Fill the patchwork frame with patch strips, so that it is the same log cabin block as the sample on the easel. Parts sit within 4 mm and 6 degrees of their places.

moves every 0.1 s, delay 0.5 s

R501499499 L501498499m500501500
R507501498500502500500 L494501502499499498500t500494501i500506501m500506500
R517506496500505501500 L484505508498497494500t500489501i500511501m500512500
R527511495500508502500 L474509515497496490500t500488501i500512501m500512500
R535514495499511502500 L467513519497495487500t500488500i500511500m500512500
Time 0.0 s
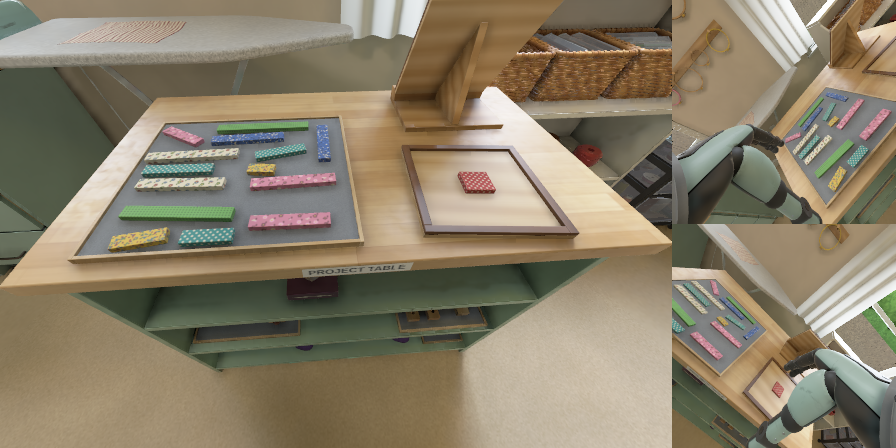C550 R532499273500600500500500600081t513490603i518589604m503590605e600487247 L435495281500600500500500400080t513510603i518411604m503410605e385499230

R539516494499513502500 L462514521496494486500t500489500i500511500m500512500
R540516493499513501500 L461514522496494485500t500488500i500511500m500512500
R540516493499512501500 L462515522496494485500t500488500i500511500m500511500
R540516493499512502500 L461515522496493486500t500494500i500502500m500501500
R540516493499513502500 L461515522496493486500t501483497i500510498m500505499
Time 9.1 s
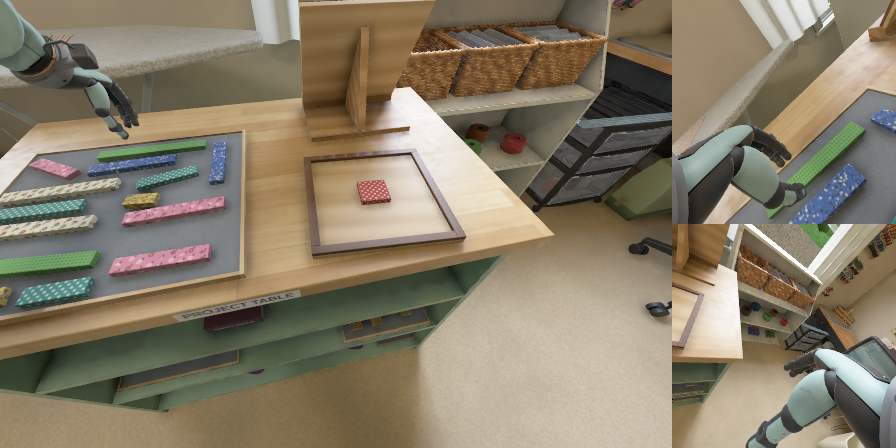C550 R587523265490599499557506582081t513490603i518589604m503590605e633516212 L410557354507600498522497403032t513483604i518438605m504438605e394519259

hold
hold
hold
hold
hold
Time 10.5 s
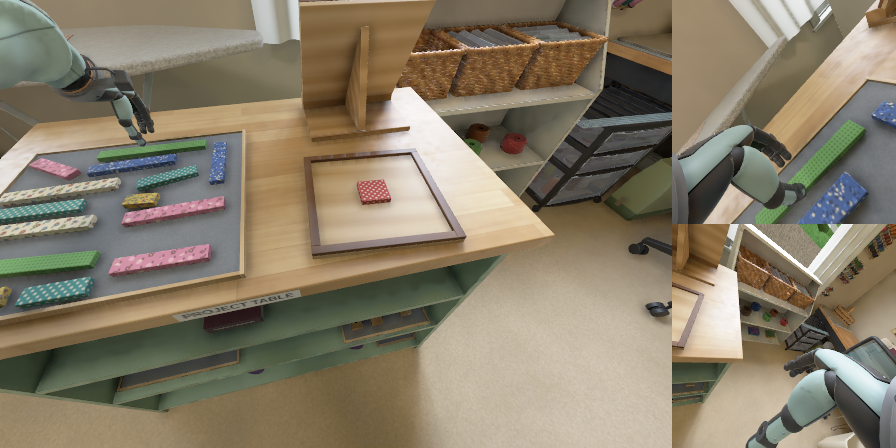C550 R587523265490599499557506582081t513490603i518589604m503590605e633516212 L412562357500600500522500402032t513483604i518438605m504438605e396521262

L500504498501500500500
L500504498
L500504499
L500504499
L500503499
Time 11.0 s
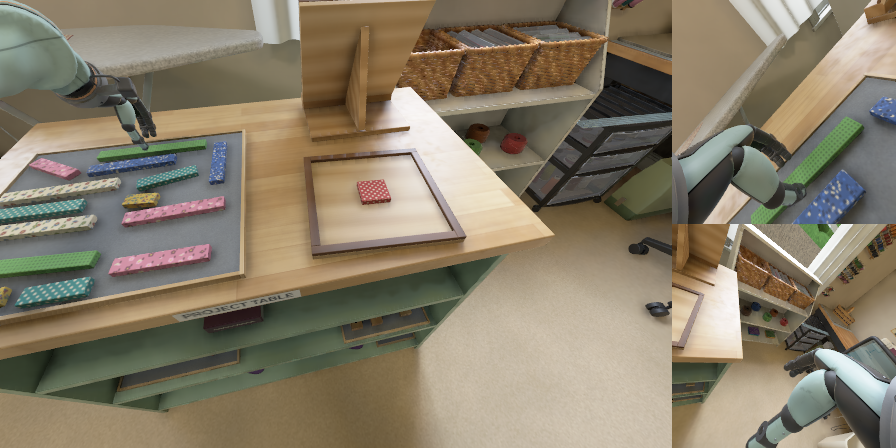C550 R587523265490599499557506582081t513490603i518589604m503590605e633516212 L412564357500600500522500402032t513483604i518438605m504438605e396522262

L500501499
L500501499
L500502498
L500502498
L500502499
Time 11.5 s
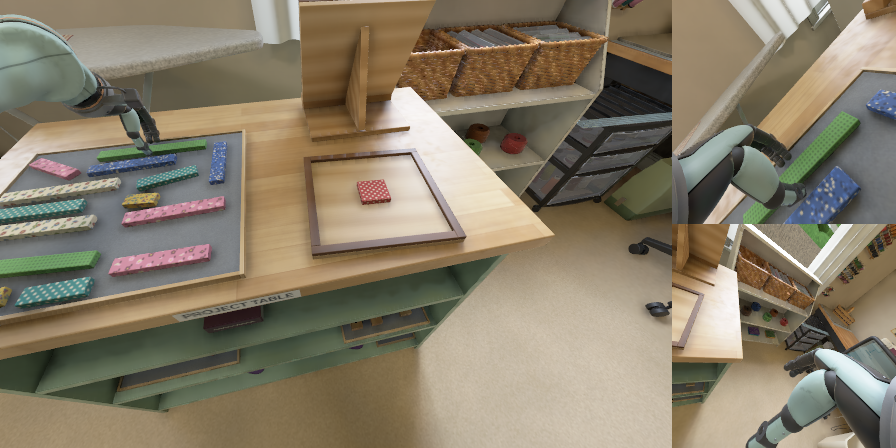C550 R587523265490599499557506582081t513490603i518589604m503590605e633516212 L412568357500600500522500402032t513483604i518438605m504438605e395523261

L500502499
L500502499
L500503499
L500499499
Lt500500501
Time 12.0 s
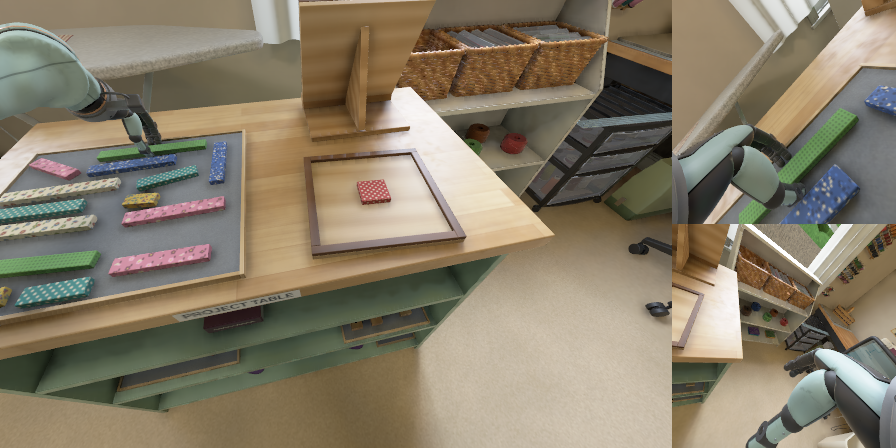C550 R587523265490599499557506582081t513490603i518589604m503590605e633516212 L412570357500600500522500402032t513483604i518438605m504438605e395524261

Lm500501500
hold
hold
hold
L499499498500499500500t500496500i500503500m500503500
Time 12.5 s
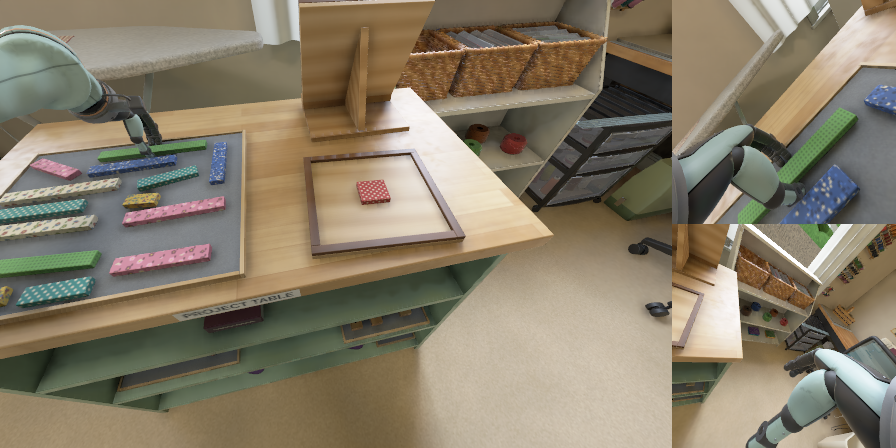C550 R587524265490599499557506582081t513490603i518589604m503590605e633516212 L412570357500600500522500402032t513483604i518438605m504438605e395524262

Lt500494500i500505500m500505500
Lt500494500m500505500
Lt500494499i500505500m500505500
Lt500494499i500505500m500505500
Lt500499499i500505500m500500499
Lt500495499i500502499m500501499
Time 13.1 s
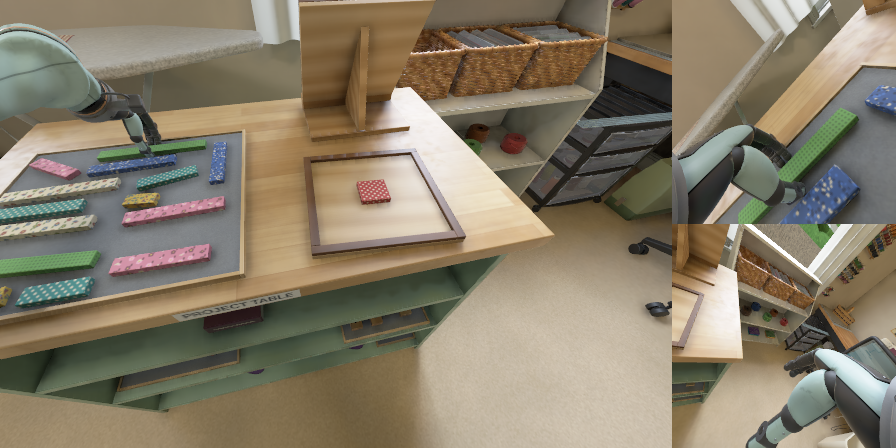C550 R587523265490599499557506582081t513490603i518589604m503590605e633516212 L412570357500600500522500403030t513482605i518439605m504439605e395524262

Lt501491498i500504499m500502499
L500497499t501487497i500506498m500504499
L500487499
L502477498500501500500i499507498m500505499
L510478495499506500500
L520483492498512500500
L531488488498518501500
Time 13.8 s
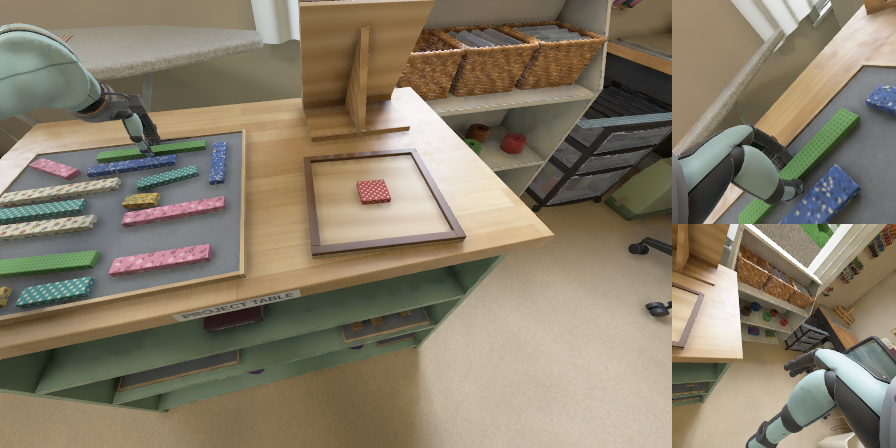C550 R587523265490599499557506582081t513490603i518589604m503590605e633516212 L412570356500600500522500403021t513478605i518445605m504444605e395524262

L542490484497523501500
L548492482497526501500
L551494481497527501500
L551495480497527501500e511497509
L551497480497527501500
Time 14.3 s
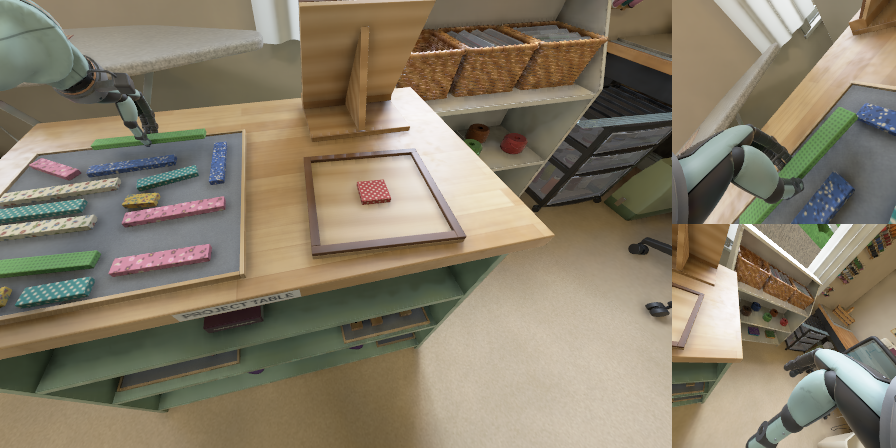C550 R587523265490599499557506582081t513490603i518589604m503590605e633516212 L416562355500600498513499401020t513477605i517445605m503444606e395521261

L551498480497527502500
L552500480497528502500
L552500480497528502500
L552501479498527502500
L551502479498527502500
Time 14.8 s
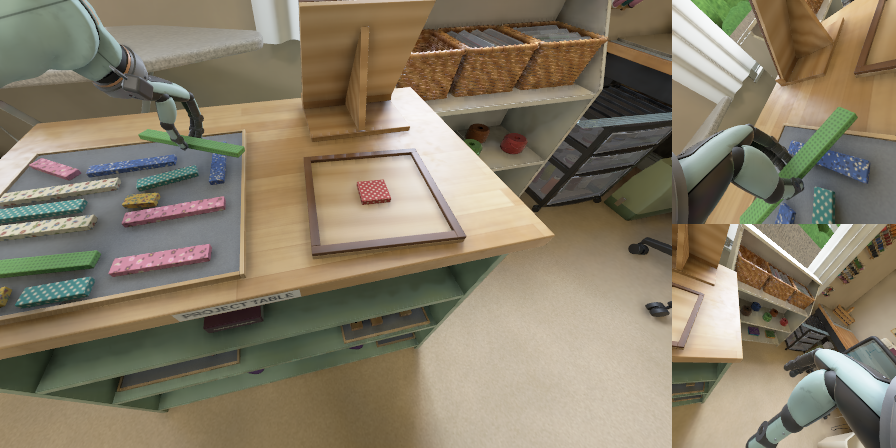C550 R587523265490599499557506582081t513490603i518589604m503590605e633516212 L442558345495600495466493406020t513477605i517445605m503445606e397520263

L550503479498527503500
L546503482499525503500
L541503484500522502500e529504513
L533504486500518501500
L525505489500514501500
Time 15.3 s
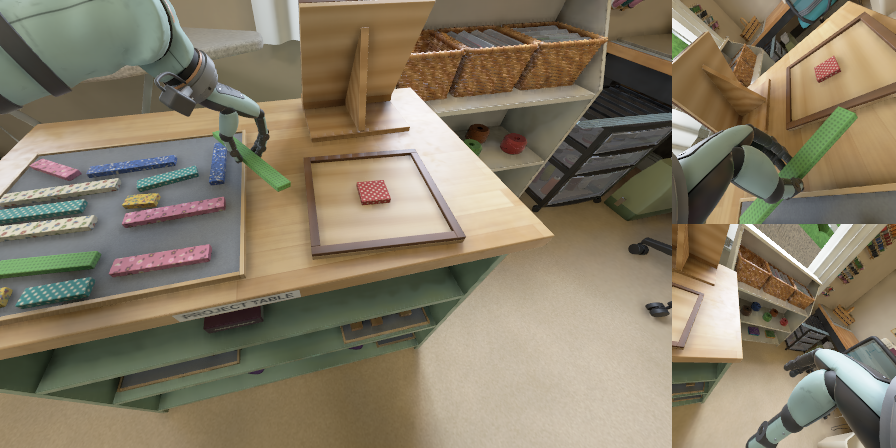C550 R587524265490599499557506582081t513490603i518589604m503590605e633516212 L467559336488599495428487432020t513477605i517445605m503445606e407521270

L517504493500509501500
L510503496500506500500
L504501497
L500500498t499489497
hold
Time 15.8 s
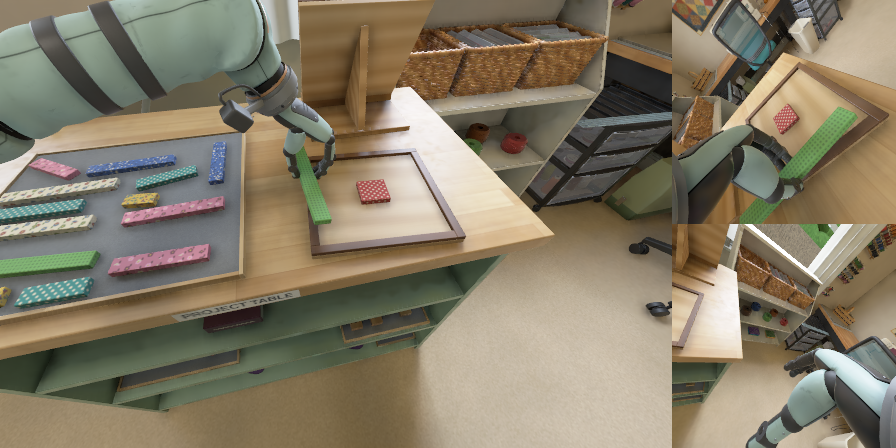C550 R587524265490599499557506582081t513490603i518589604m503590605e632516212 L492561326481598500406482472020t513477605i517445605m503445606e422523277

hold
hold
hold
hold
hold
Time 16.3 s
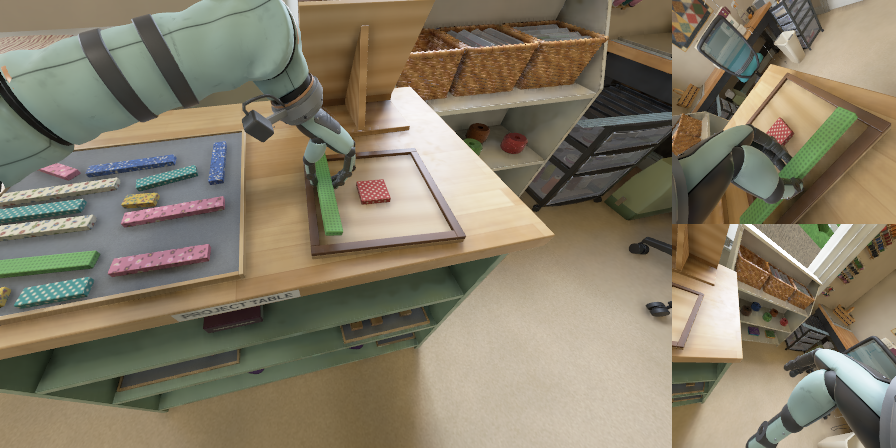C550 R587523265490599499557506582081t513490603i518589604m503590605e632516212 L499563324480598503403481485020t513477605i517445605m503445606e426524279

L499499500
hold
L499498499500501500500
hold
hold
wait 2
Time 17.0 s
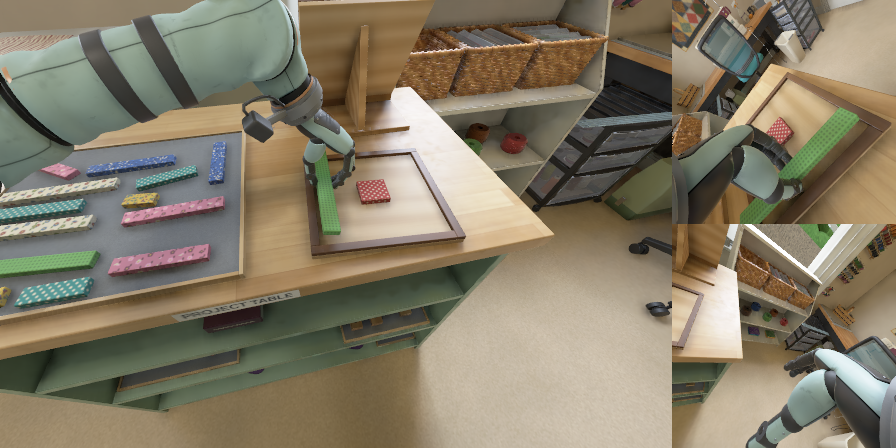C550 R587523265490599499557506582081t513490603i518589604m503590605e633516212 L499564324480598503403481485020t512477604i517445605m503444606e426525279

hold
L498505498502500499500
L498510497503500499500
L498507496502500499500t501489497m500505498
L499503495t501492498i500505498m500504498
L499502497497500499500t500497500i500502500m500501500
L498502499494500499500t500501500i500499500m500499500
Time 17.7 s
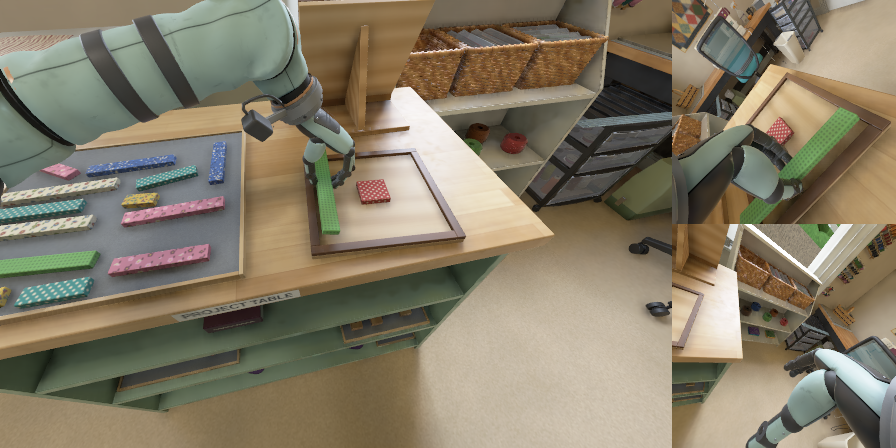C550 R587523265490599499557506582081t513490603i518589604m503590605e632516212 L499564324480598503403481486020t512477604i517445605m503444606e426525279

L498502499t500501500i500498500m500498500
L498500499498500500500t500502500i500498500m500498500
L495498498t500502500i500497500m500497500
L494497498t500503500i500496500m500496500
Li500497500
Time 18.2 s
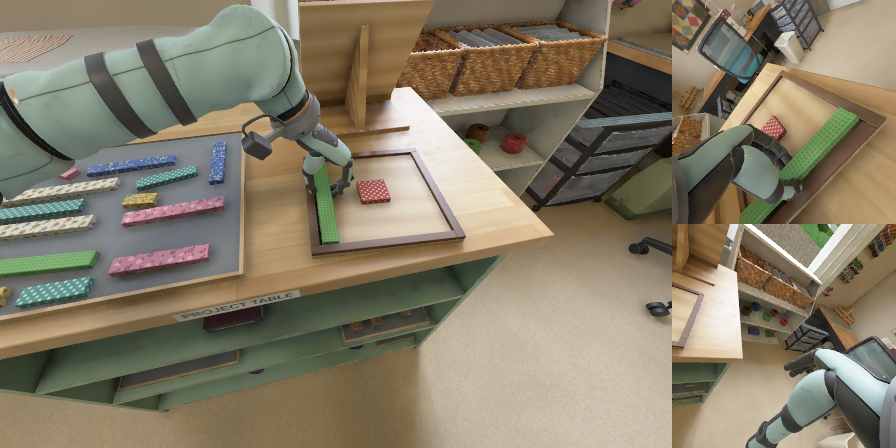C550 R587523265490599499557506582081t513490603i518589604m503590605e633516212 L499568323482598502403483486021t512478605i517444605m503444606e424527279

L499498499
L500498499
hold
hold
L499489499t501500500m500501500
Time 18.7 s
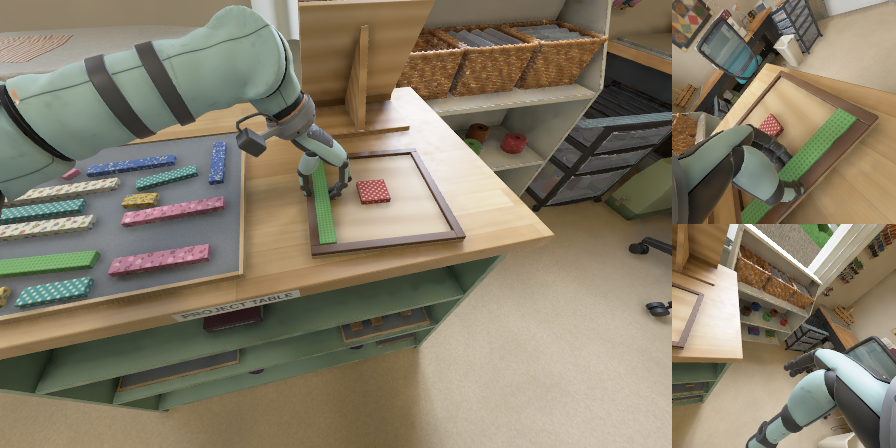C550 R587523265490599499557506582081t513490603i518589604m503590605e633516212 L497568322482598499403482487028t512481605i517440605m503439606e423528279

L498481498501499500500
L491481495501495499500
L480484493500490499500
L467487489500485498500
L457490485500481497500e457490477
L451493483500479497500
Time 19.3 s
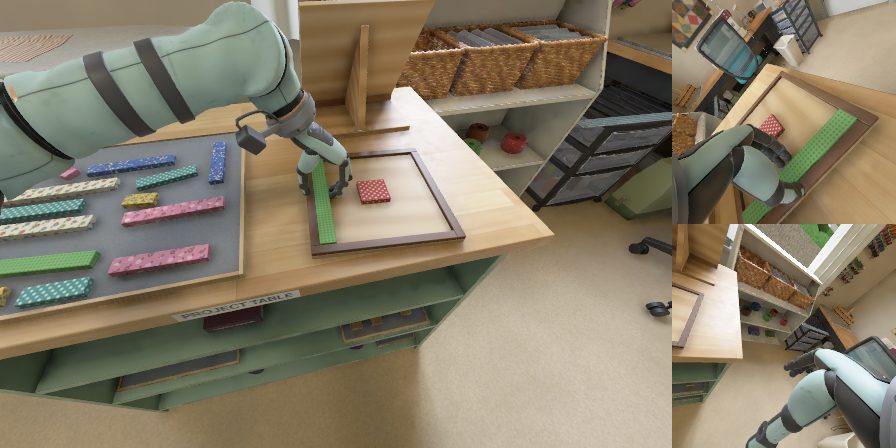C550 R587523265490599499557506582081t513490603i518589604m503590605e633516212 L497566322482598499403482487030t512482605i517439605m503439606e424527279

L449494482500477498500
L448496482500477498500
L449497482501477498500
L448498482501477498500
L448498482501478498500
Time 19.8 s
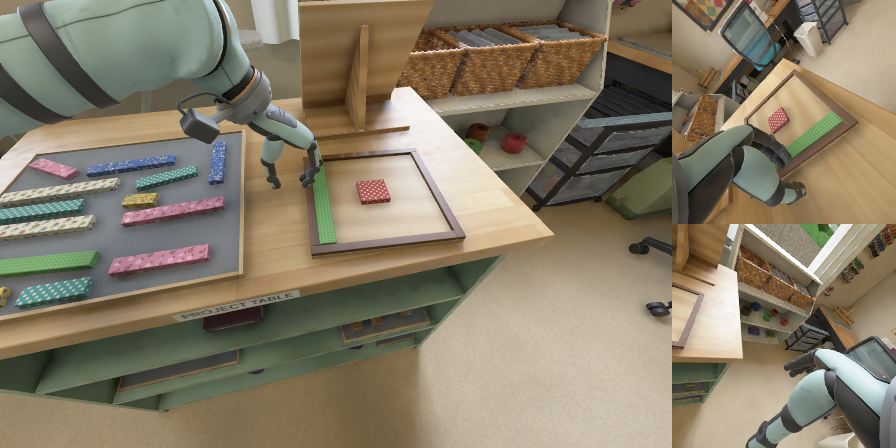C550 R587524265490599499557506582081t513490603i518589604m503590605e633516212 L484559318485599497407485465030t513482605i517439605m503440606e409521271

L448499482501478498500
L449499482501477498500
L449500482501477499500
L449501482501477499500
L449501481502477500500
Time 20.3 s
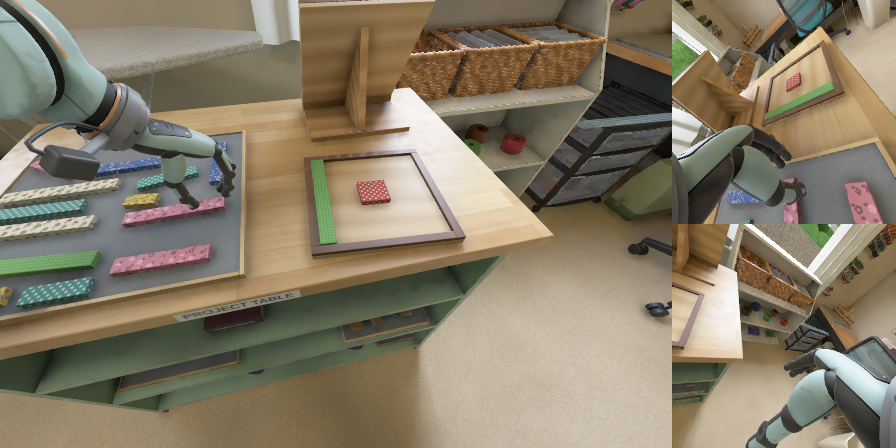C550 R587524265490599499557506582081t513490603i518589604m503590605e633516212 L456558309492600495431491429030t513482605i517439605m503440606e386518249

L450502481502478500500
L454503483502479500500e498502463
L459504485501481500500e499503470
L467504488501485500500
L474504490501488501500
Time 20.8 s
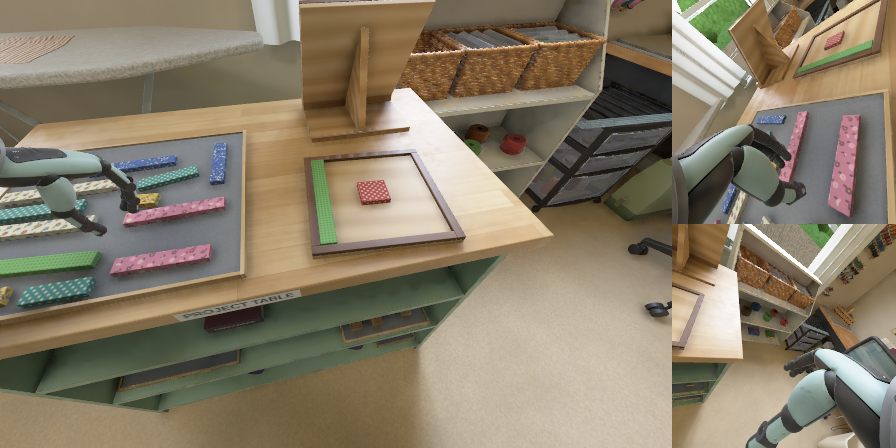C550 R587524266490599499557506582081t513490603i518589604m503590605e633516212 L428558300499600496467496406030t513482605i517439605m503440606e374518222

L482504493501492501500
L489502496501495500500
L495501497500497500500
hold
hold
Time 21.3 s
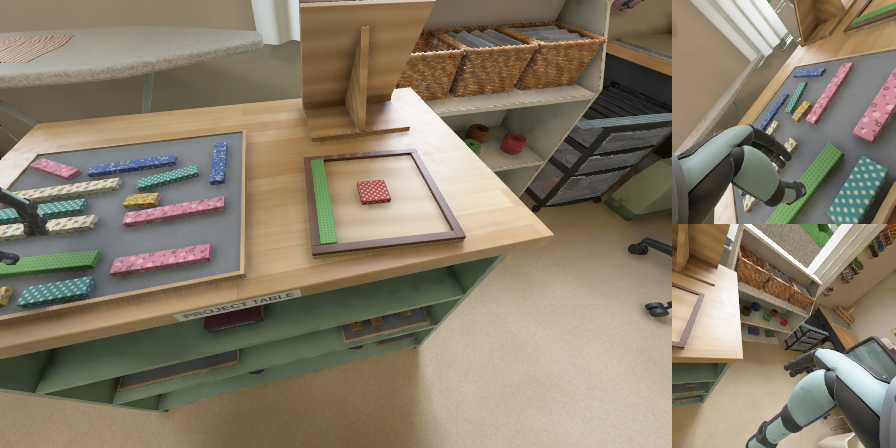C550 R587524266490599499557506582081t513490603i518589604m503590605e633516212 L405561291501600500504500400030t513482605i517439605m503440606e373518201

hold
hold
hold
L501498500
hold
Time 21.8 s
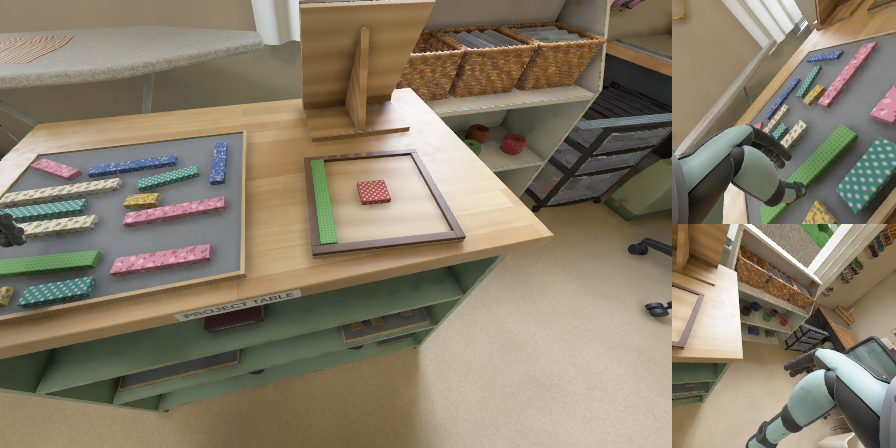C550 R587524266490599499557506582081t513490603i518589604m503590605e633516213 L399563289500600500513500401030t513482605i517439605m503440606e373518197

L501499499
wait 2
L499505499t500499500i501501500m500501500
L499512500
L500513500
L500511499t500497500i500503500m500503500
L500506499t500494500i500505500m500506500
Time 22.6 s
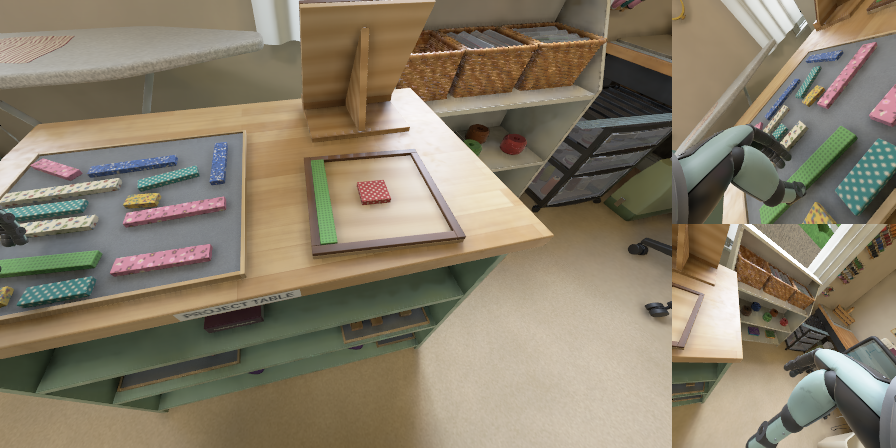C550 R587524266490599499557506582081t513490603i518589604m503590605e633516213 L399563290500600500513500401030t513482605i517439605m503440606e373518197

L500501499i500505500
L500500499t500495500i500506500m500506500
Lt500498499i500501499m500502499
Lt500494498i499503499m501503498
Lt501489497i499505498m501504498
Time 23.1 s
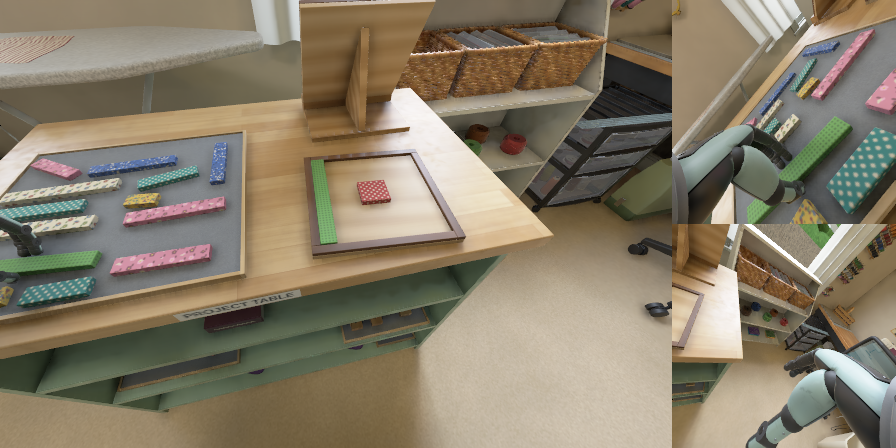C550 R587524266490599499557506582081t513490603i518589604m503590605e633516212 L399569290500600500513500401027t513481605i518440605m503441606e373517197

L500497499t501488496i499507498
L501487499t501488497
L502478499t501489497
L511479500499500500500m500505498
L523484502
L537488505498500501500
L548490506498500501500
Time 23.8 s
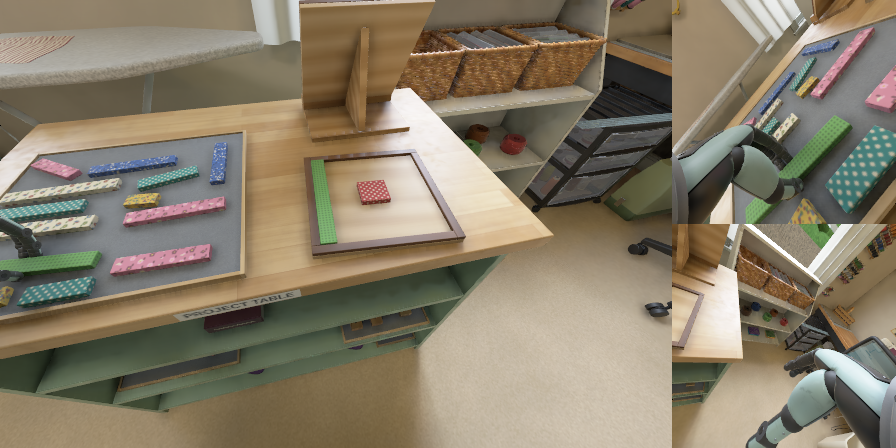C550 R587524266490599499557506582081t513490603i518589604m503590605e633516213 L399570290500600500513500401020t513477604i517444605m504444605e373517198

L555492507498500500500
L557493507498500500500
L558495507497500501500e514502566
L558496507497500500500e523498566
L558496507498500500500
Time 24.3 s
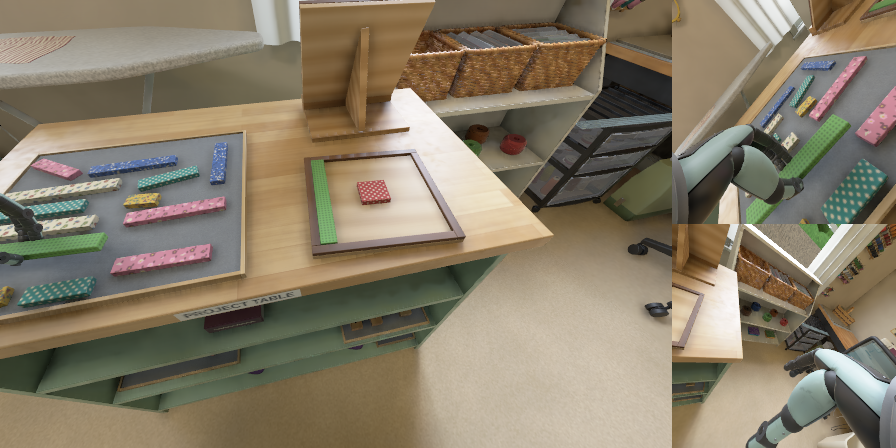C550 R587524266490599499557506582081t513490603i518589604m503590605e633516213 L409561291500600498513498401020t513477604i517444605m503444605e373517204

L558497507498500500500
L558498507498500500500
L558499507498500500500
L558500507498500500500
L558500507498500500500
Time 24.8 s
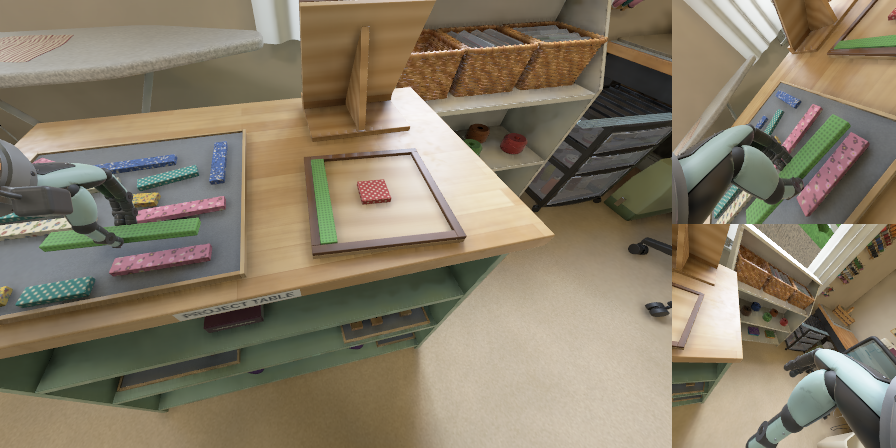C550 R587523266490599499557506582081t513490603i518589604m503590605e633516212 L440558295498600493513494401020t513477604i517444605m503444605e379517236

L557500508498500500500t499489498
L557500508498500499500
L556502507498500499500
L556503507498500499500
L552504506498500499500
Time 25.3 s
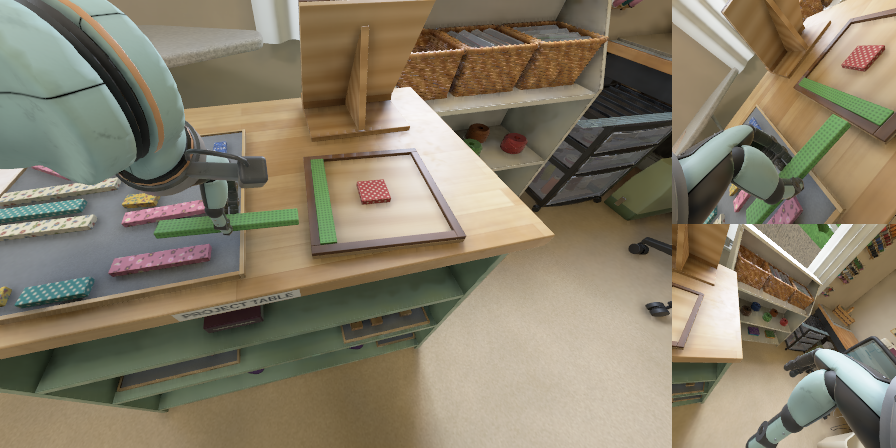C550 R587523265490599499557506582081t513490603i518589604m503590605e633516212 L469557299497599489514489402020t513477604i517444605m503444605e403512264

L545504505498500499500e546513508
L537505505e538513505
L528506504500500499500e529511502
L518505502500500499500
L510502501
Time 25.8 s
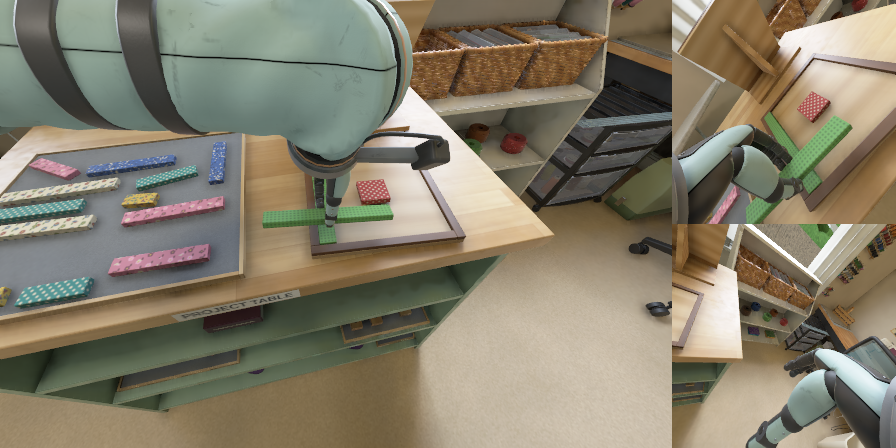C550 R587523265490599499557506582081t513490603i518589604m503590605e632516212 L501559303495599484514484402020t512477605i517445605m503444605e435509276

L504501501
L501500500
hold
hold
hold
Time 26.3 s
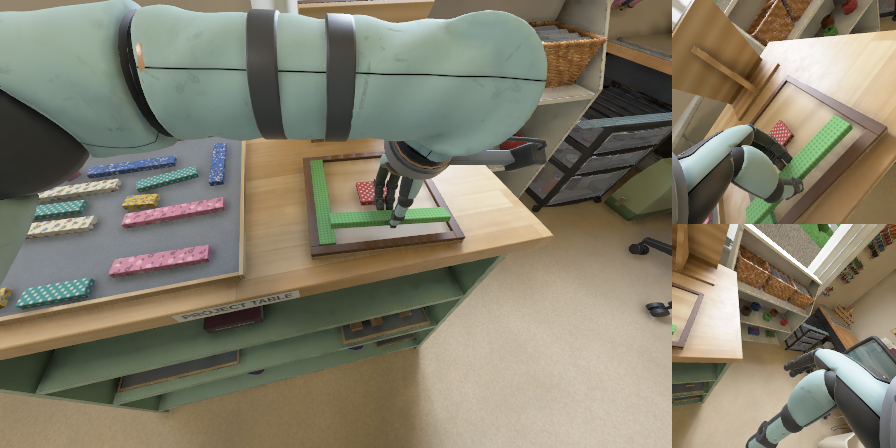C550 R586524266490599499557506582081t513490603i518589604m503590605e632516212 L523563306495598480515481403020t512477605i517445605m503444605e455513278

Lt501489497i501506499m500504499
hold
L498498499
hold
L498498499
hold
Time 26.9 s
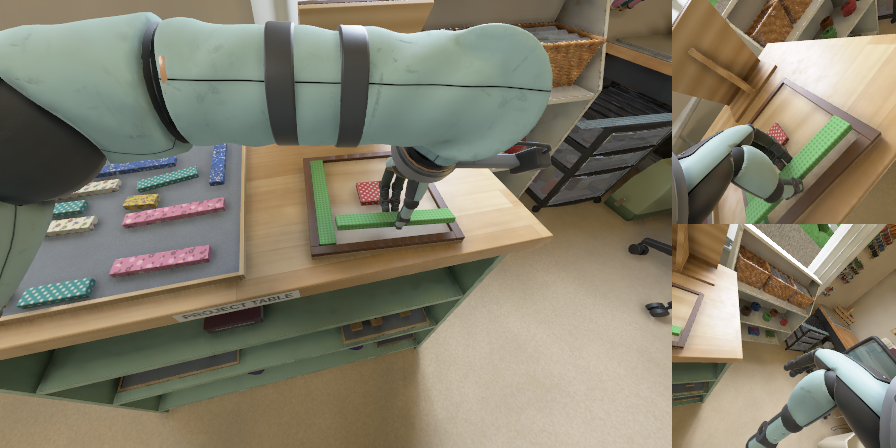C550 R586524266490599499557506582081t513490603i518589604m503590605e632516212 L525564306496598481515482403020t512477605i517445605m503444605e456514278

hold
L499504498500499500500
L499509497500499501500
L501507498500499501500
L502504499t501492498i499505499m500504499
